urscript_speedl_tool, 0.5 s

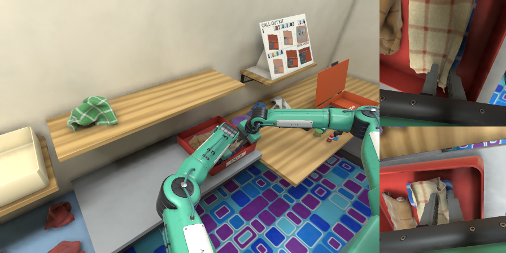R 257 723 801, -20 94 28, 56 34 -75, 16. L 105 723 688, -19 95 27, 56 33 -76, 16. Base. Camera 1605, 0 61 79, 100 1 0

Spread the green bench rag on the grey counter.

speedl(in_tool([0.000, 0.012, -0.028, -0.39, -0.01, 0.00]), a=5) # right
rq_move(213) # right
speedl(in_tool([0.000, 0.012, -0.029, -0.39, 0.00, 0.00]), a=5) # left
rq_move(213) # left
set_base([0.000, 0.000, 0.000])
